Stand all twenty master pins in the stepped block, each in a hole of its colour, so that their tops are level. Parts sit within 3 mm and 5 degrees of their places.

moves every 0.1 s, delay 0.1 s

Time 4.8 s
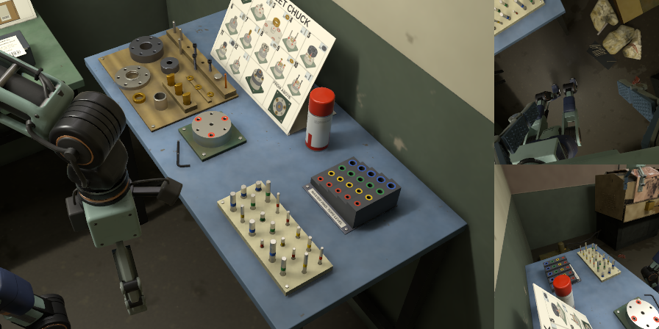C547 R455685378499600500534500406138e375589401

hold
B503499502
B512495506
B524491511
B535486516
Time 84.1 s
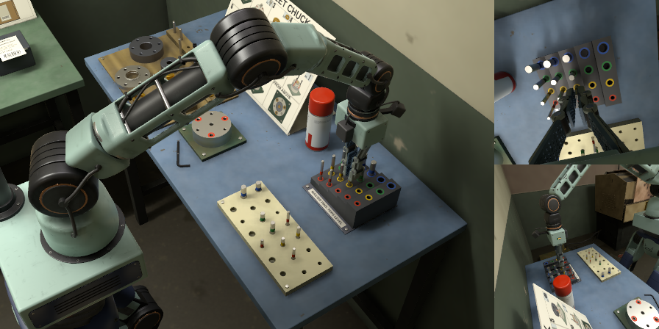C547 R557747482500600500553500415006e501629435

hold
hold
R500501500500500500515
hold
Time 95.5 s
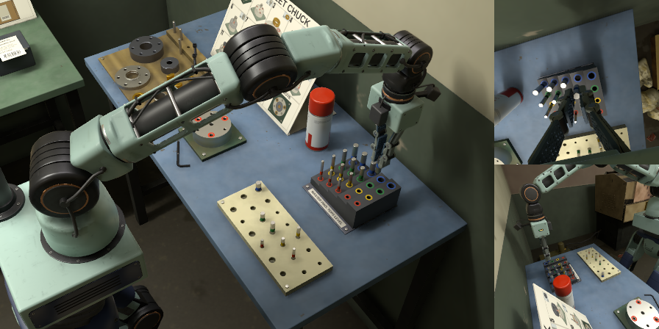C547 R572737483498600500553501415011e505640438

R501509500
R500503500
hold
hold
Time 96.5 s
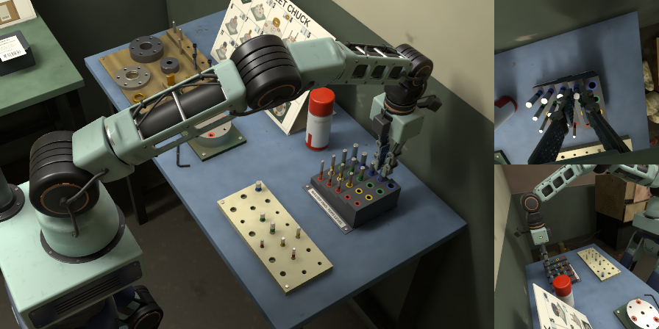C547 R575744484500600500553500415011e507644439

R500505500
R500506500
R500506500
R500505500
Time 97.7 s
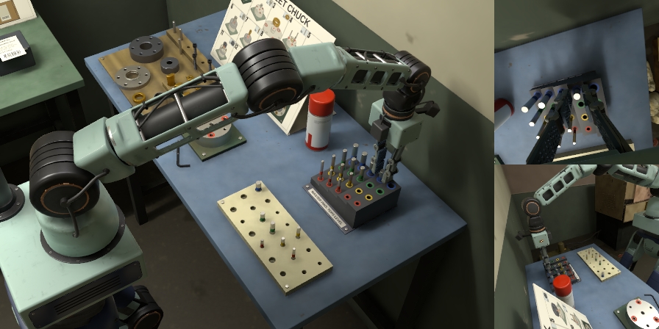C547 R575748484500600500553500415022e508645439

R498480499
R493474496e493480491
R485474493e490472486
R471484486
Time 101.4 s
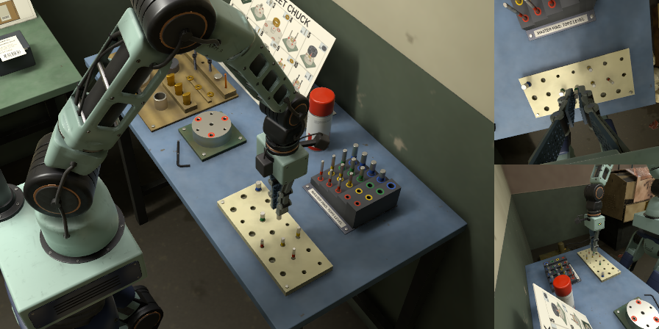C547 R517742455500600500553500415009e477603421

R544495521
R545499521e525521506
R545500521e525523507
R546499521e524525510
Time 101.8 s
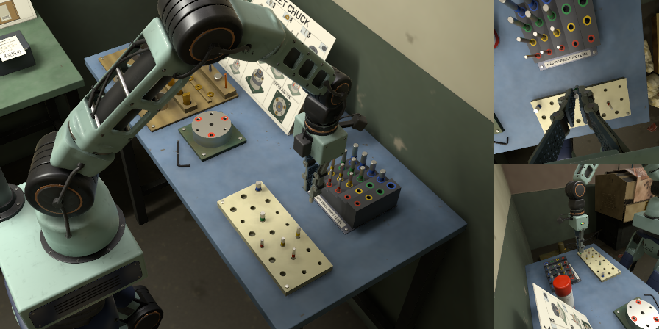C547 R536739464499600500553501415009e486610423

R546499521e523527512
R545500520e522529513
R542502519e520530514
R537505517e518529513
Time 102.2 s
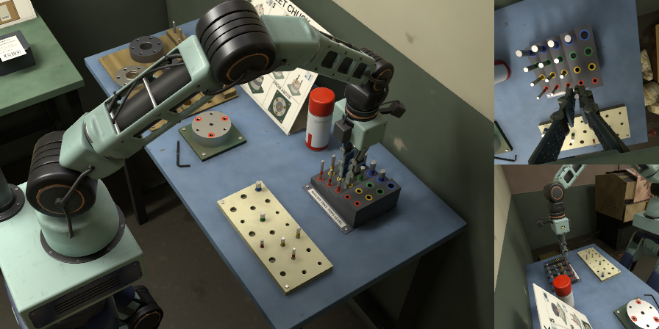C547 R556739473499600500553501415009e497623428

R528507513
R516509507
R506510502
hold
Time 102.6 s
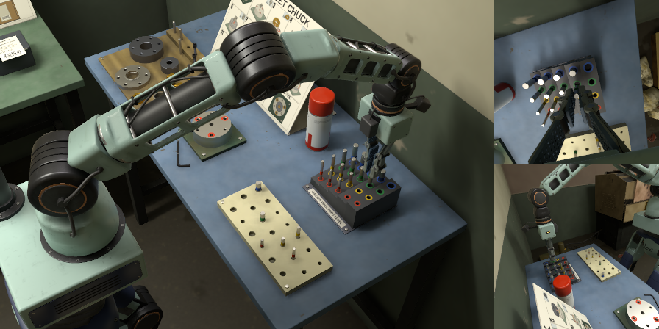C547 R568742479499600500553500415009e504635433

R500501500
hold
hold
hold
R499502500
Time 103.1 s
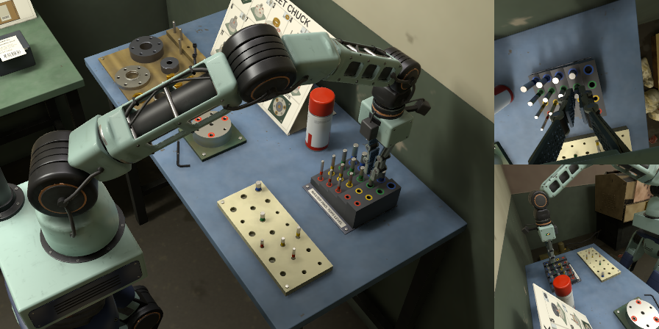C547 R569743479500600500553500415009e504635434

R499504500
R500506500
R501506500
R500506500
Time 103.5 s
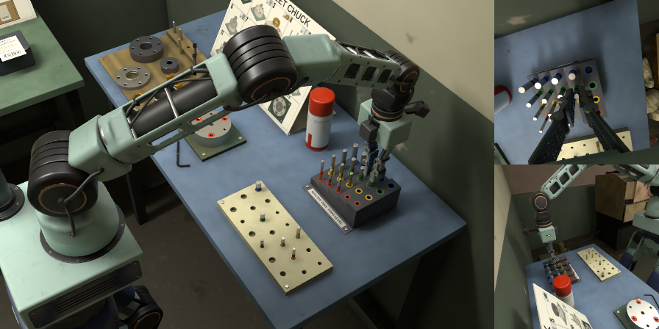C547 R569745479500600500553500415009e505636434

R500505500
R500505500
R500506500
hold
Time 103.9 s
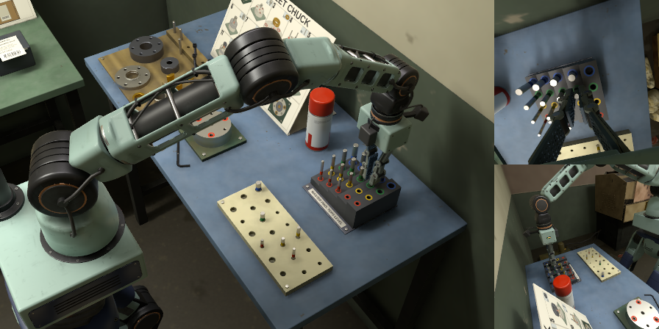C547 R569747479500600500553500415009e505637434

R500502500
hold
hold
R500500500500500500513
hold
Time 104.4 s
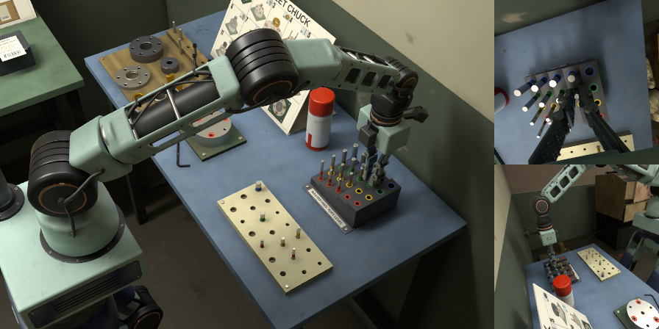C547 R569748479500600500553500415009e505638434

hold
hold
R500498500
R500491500
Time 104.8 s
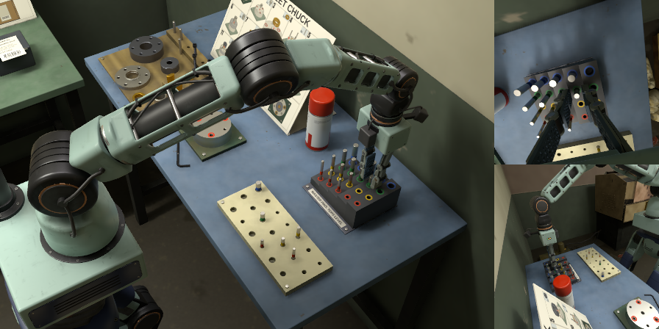C547 R569748479500600500553500415022e505637434

R499484500
R497478498
R492478494
R481488487
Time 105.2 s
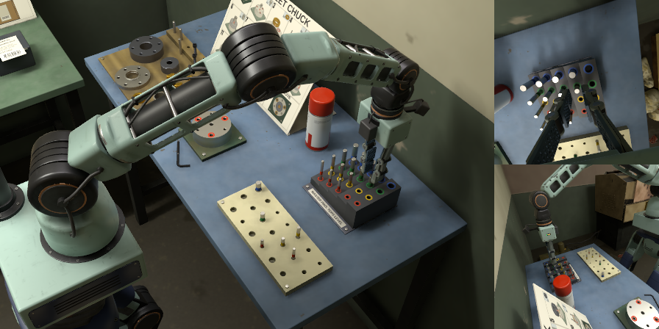C547 R568742479500600500553500415022e504634433

R471498481
R464503476
R461506472
R460508472
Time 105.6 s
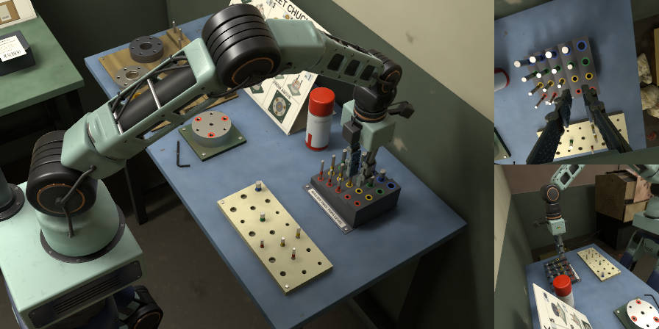C547 R556739471500600500553500415022e497622427

R459509472e482479483
R459509472e483482484
R461510473
R466512477
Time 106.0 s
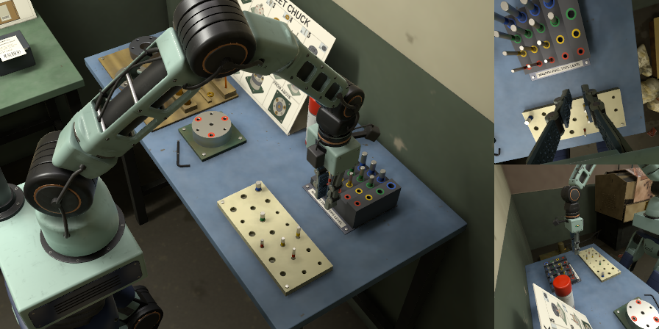C547 R538743458501600500553500415022e488612420

R473515482
R485521489
R494525496
R498522500
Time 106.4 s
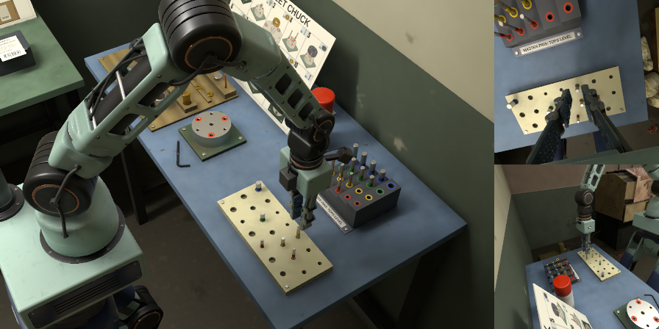C547 R527750450500600501553500415022e486610419

R500514501
R500507500
hold
hold
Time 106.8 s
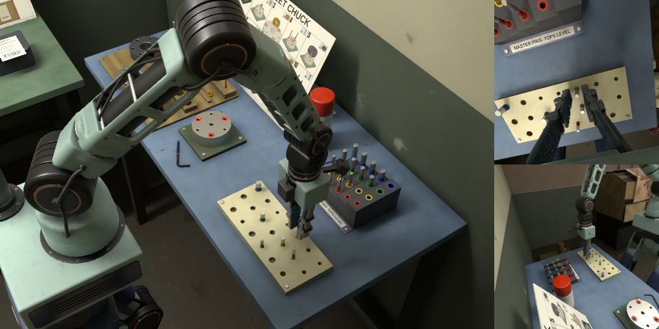C547 R527757450500600500553500415022e490613421

R500499500500500500478
hold
hold
hold
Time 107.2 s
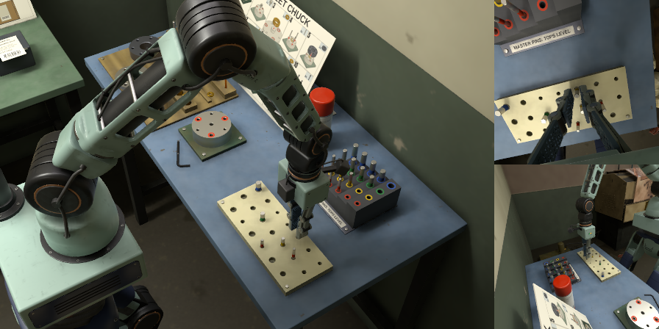C547 R526757450500600500553500415010e490613421

hold
hold
hold
R500494500
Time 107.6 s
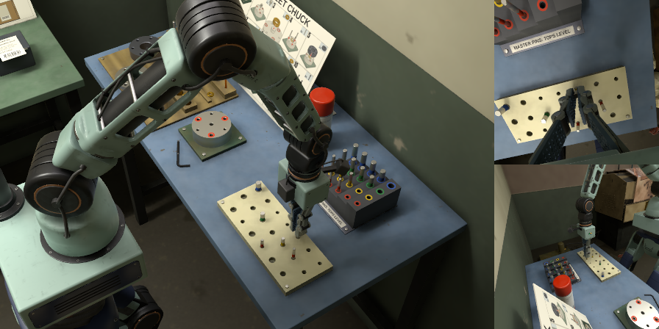C547 R526757450500600500553500415006e490613421

R500485500
R501476500
R503469501
R512471508
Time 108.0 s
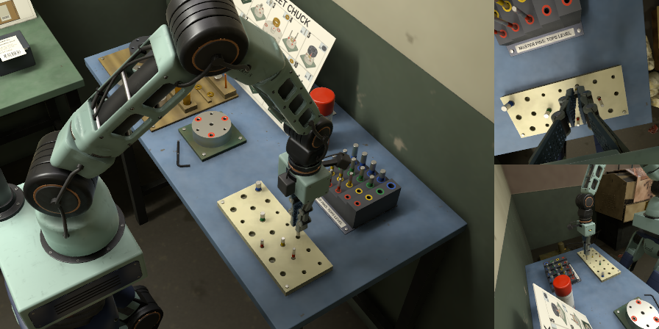C547 R526753450500600500553500415006e486610419

R525480517
R536488525
R542491530e521520510
R544493531e523523512
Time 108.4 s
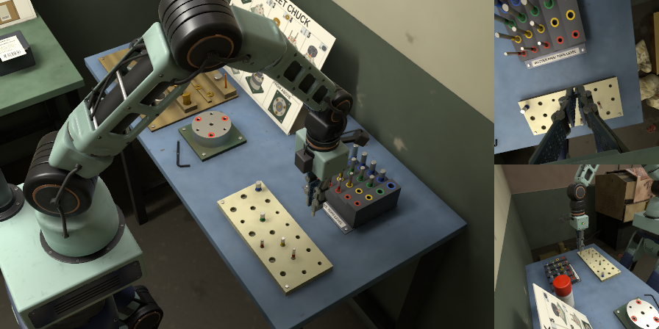C547 R536741457499600500553501415006e486610420

R545495531e523526515
R540499528
R534503524
R524508516
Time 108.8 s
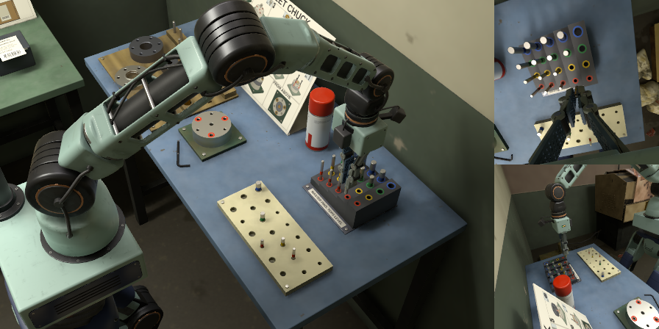C547 R555739470499600500553501415006e497622426

R512512508
R503510502
R501504500
hold
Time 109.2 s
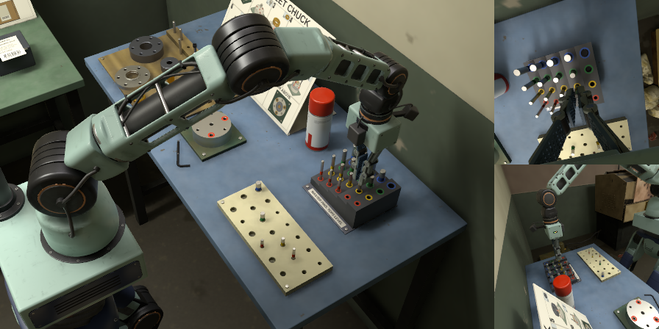C547 R562743475499600500553500415006e501629430

hold
hold
R500501500
R500503500
R500505500
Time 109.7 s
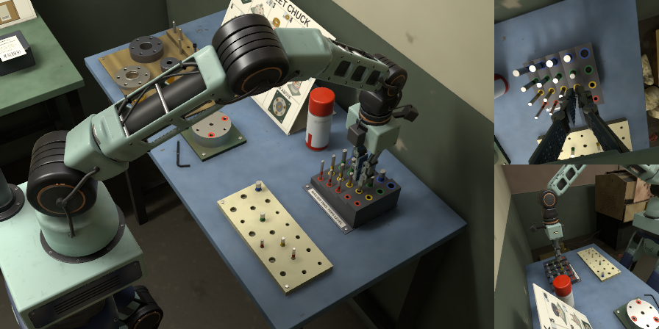C547 R562744475500600500553500415006e501629430

R500506500
R500506500
R500506500
R500505500
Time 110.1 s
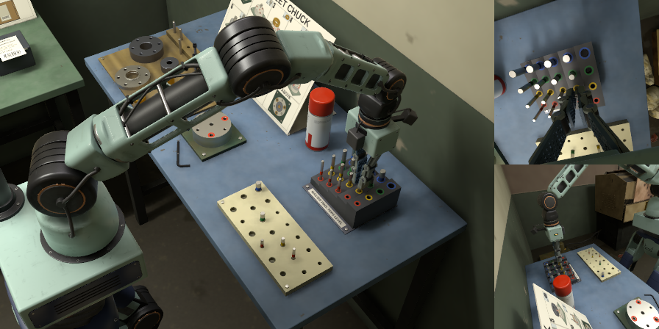C547 R562746475500600500553500415006e502630430

R500505500
R500505500
hold
R500501501
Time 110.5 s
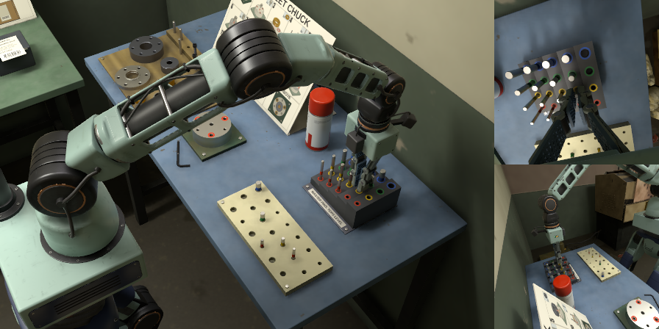C547 R562748475500600500553500415006e502631431

hold
hold
R500501500500500500515
hold
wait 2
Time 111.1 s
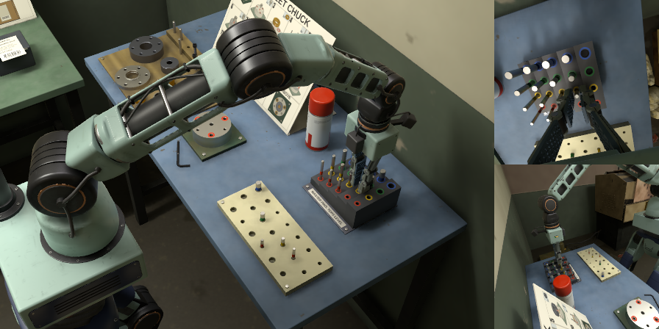C547 R562748475500600500553500415019e502631431

R500495500
R500487500
R498480499
R495476496
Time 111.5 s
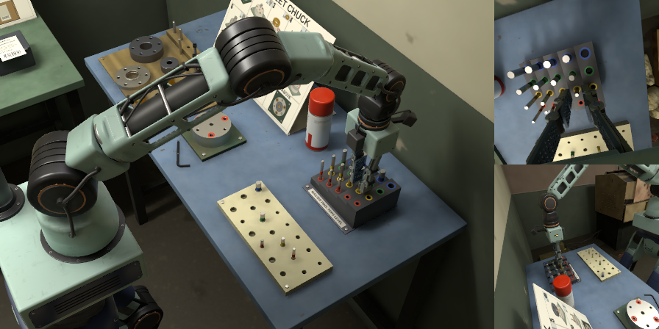C547 R562746475500600500553500415022e502630431

R488480487
R478489476
R469499469e482475478
R465503466e481476477
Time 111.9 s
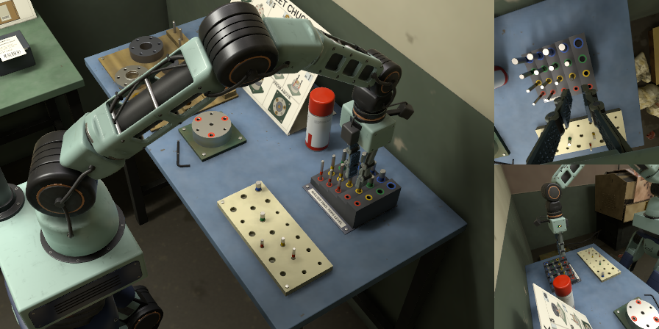C547 R556738469500600500553500415022e496621426

R463504464
R464504464
R464506463
R464507463
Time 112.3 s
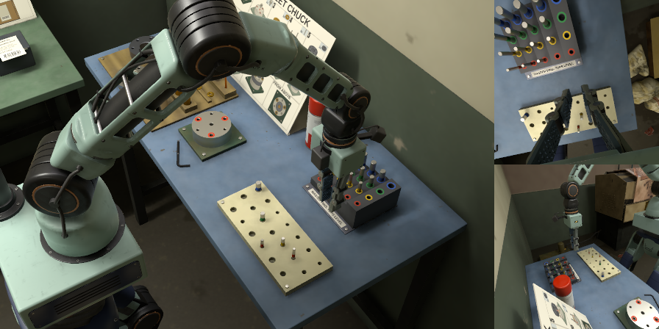C547 R540740453500600500553500415022e487610417

R466510466
R471515472
R481523481
R491530491
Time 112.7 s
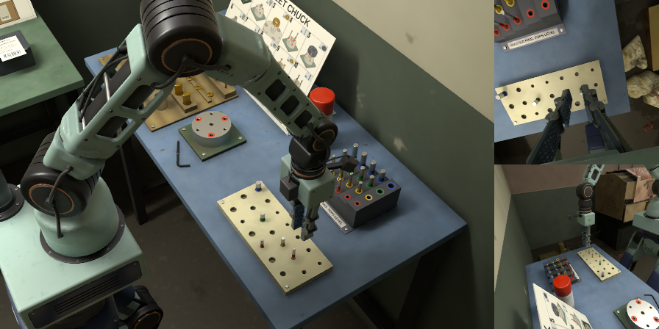C547 R527743440500600501553500415022e480605412

R497529498
R499521500
R500512500
R500505500
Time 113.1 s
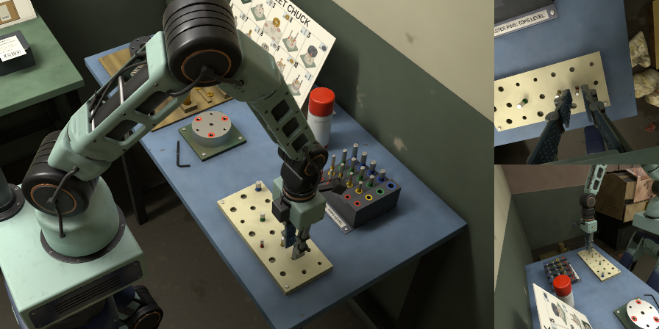C547 R523756436499600500553500415022e486610413

hold
hold
R500500500500499499478
R500500500
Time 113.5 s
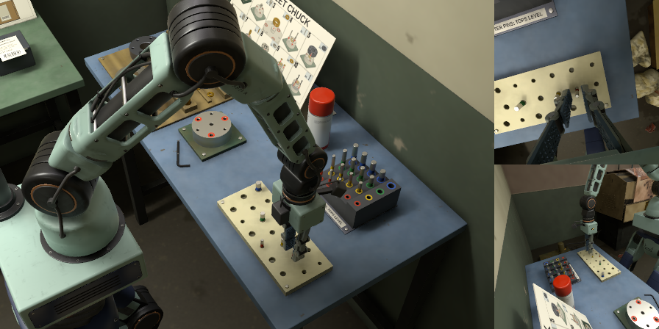C547 R523757436500600500553500415021e487611414

R500500500500500500500
hold
hold
hold
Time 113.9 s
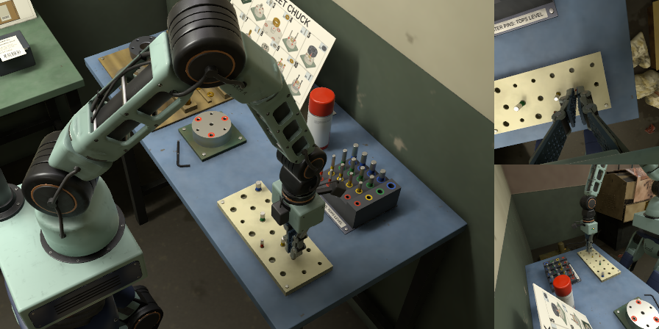C547 R523757436500600500553500415005e487611414

R500498500
R500492500
R500484500
R500474500
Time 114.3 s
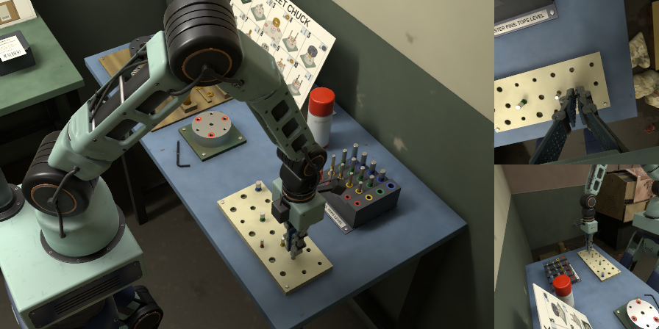C547 R523755436500600500553500415005e486610413

R502469502e481486491
R510475509
R519485519
R526491529
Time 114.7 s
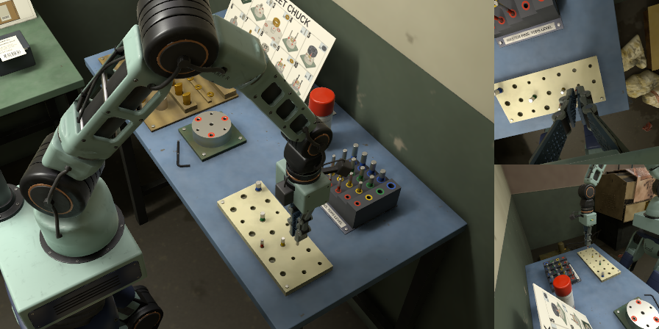C547 R526743439500600500553500415005e479604411

R531493534
R534494537
R534496537
R534497536
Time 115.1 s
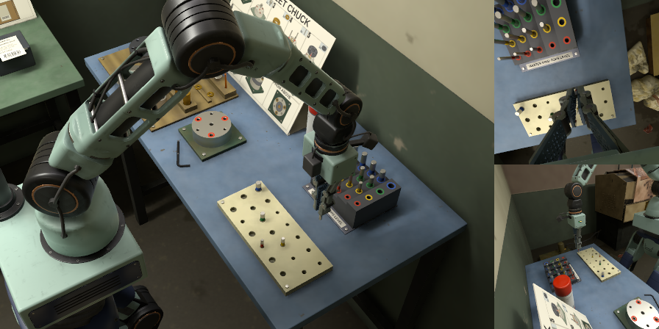C547 R538741452499600500553500415005e486610417

R531497534
R527500529
R522505523e515519510
R513509513
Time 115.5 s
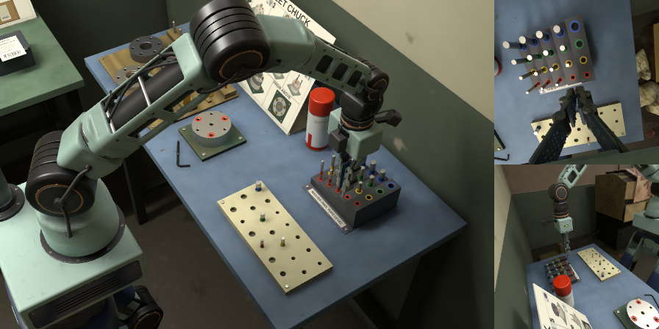C547 R553740468500600500554500416005e494619425

R504510505
R501506501
hold
R500500500
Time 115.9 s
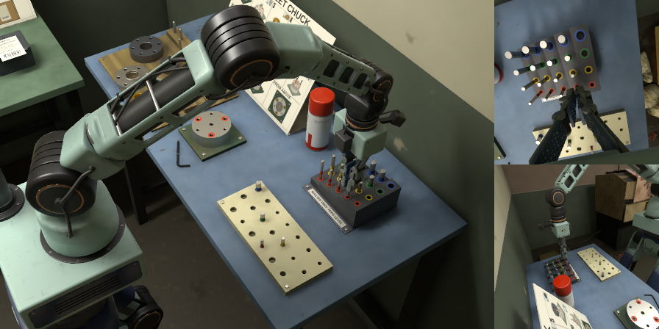C547 R555743470500600500554500416005e498623427

hold
R500500500
R500502500
R500504500
R500505500
R500506500
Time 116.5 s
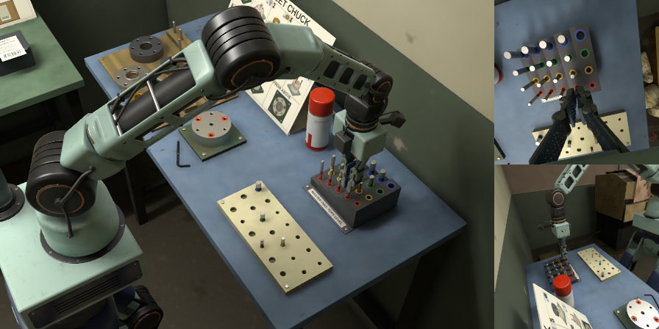C547 R555744470500600500554500416005e498624427

R499506500
R500506500
R500505501
R500505501
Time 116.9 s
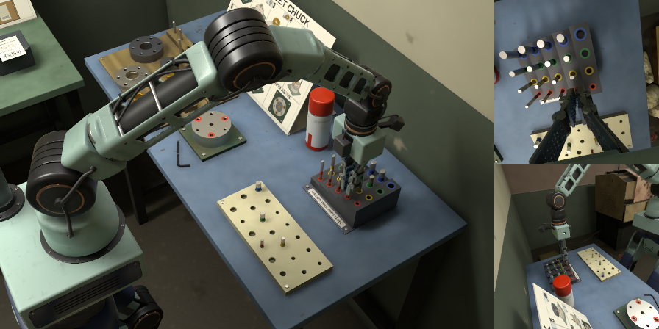C547 R555747470500600500554500416005e499625427

R500505500
hold
hold
R500501501500501500516
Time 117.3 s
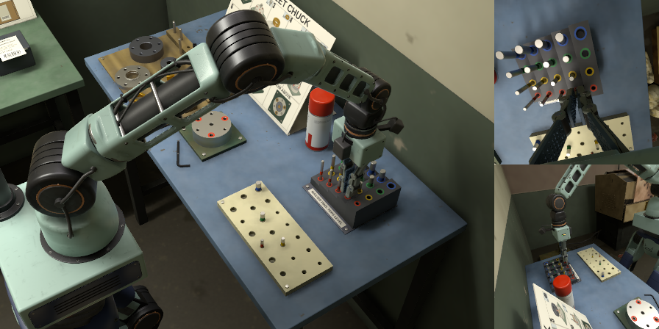C547 R555748470500600500554500416005e499626428

hold
hold
R500500499
R500498499
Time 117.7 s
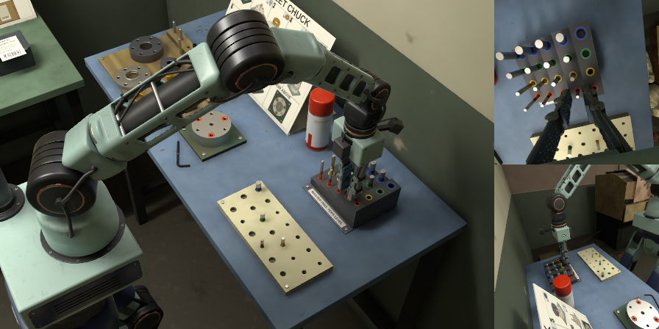C547 R555749471500600500553500415022e499626428

R500492500
R499484500
R497479500
R493477502
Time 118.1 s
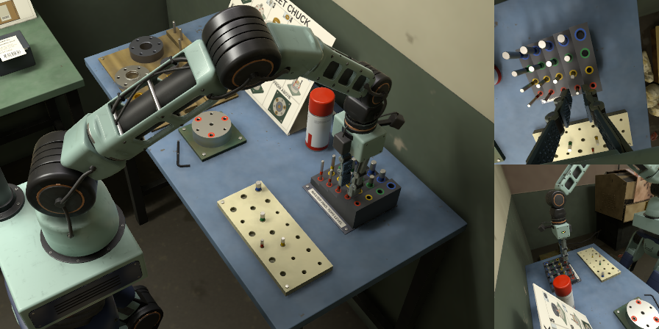C547 R555744471501600500553500415022e498624427

R480485506
R467496510
R458504512500499501500
R454508513
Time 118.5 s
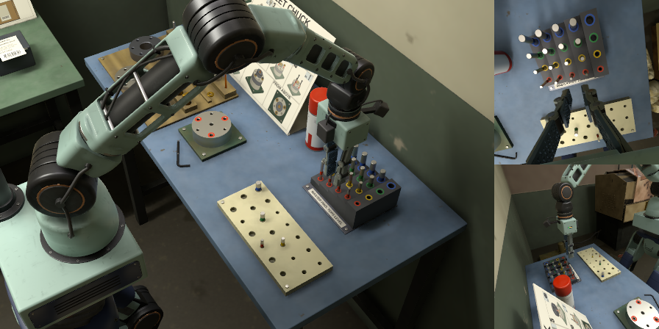C547 R544739473501600500553500415022e492617428

R452509514
R451509514
R452509513
R453511513e488493511
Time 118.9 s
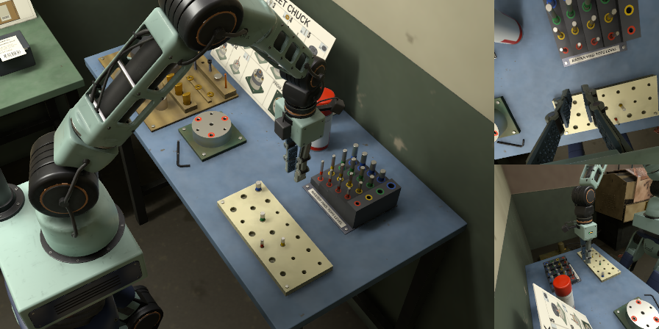C547 R523743479501600500553500415022e484610433

R459514512
R466518509
R479525506
R492529502
